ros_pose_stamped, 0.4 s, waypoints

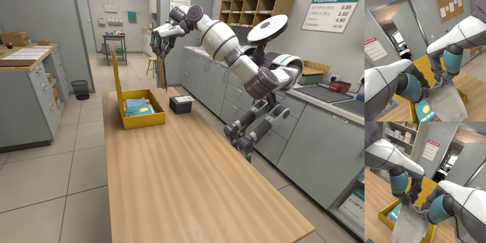R 868 -78 347, 16 22 -96, 96 20 21, 0, tips 19 50 154, 31 65 156, 5 64 155. L 870 -6 346, 16 -21 -96, -96 21 -20, 0, tips 22 -50 153, 31 -68 155, 6 -65 154. Base. Camera 1177 951 525, -37 -77 -52, -92 39 7
right_pose: {position: {x: 0.8684, y: -0.0779, z: 0.3466}, orientation: {x: -0.617, y: -0.775, z: -0.137, w: 0.003}}
right_gripper: {position: 0.0000}
right_thumb: {thumb_x: 0.0195, thumb_y: 0.0500, thumb_z: 0.1535}
right_index: {index_x: 0.0314, index_y: 0.0648, index_z: 0.1556}
right_middle: {middle_x: 0.0050, middle_y: 0.0636, middle_z: 0.1550}
left_pose: {position: {x: 0.8701, y: -0.0056, z: 0.3464}, orientation: {x: 0.616, y: -0.777, z: 0.133, w: 0.003}}
left_gripper: {position: 0.0000}
left_thumb: {thumb_x: 0.0219, thumb_y: -0.0503, thumb_z: 0.1535}
left_index: {index_x: 0.0312, index_y: -0.0679, index_z: 0.1555}
left_middle: {middle_x: 0.0061, middle_y: -0.0648, middle_z: 0.1536}
base: {forward: 0.0000, left: 0.0000, turn_left: 0.000}

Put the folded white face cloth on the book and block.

right_pose: {position: {x: 0.9164, y: -0.1038, z: 0.3417}, orientation: {x: -0.617, y: -0.775, z: -0.138, w: 0.001}}
right_thumb: {thumb_x: 0.0263, thumb_y: 0.0895, thumb_z: 0.1339}
right_index: {index_x: 0.0279, index_y: 0.0372, index_z: 0.1424}
right_middle: {middle_x: 0.0070, middle_y: 0.0491, middle_z: 0.1472}
left_pose: {position: {x: 0.9178, y: -0.0311, z: 0.3437}, orientation: {x: 0.616, y: -0.776, z: 0.135, w: 0.000}}
left_thumb: {thumb_x: 0.0258, thumb_y: -0.0835, thumb_z: 0.1384}
left_index: {index_x: 0.0281, index_y: -0.0438, index_z: 0.1444}
left_middle: {middle_x: 0.0066, middle_y: -0.0555, middle_z: 0.1494}
base: {forward: 0.0001, left: -0.0002, turn_left: 0.000}
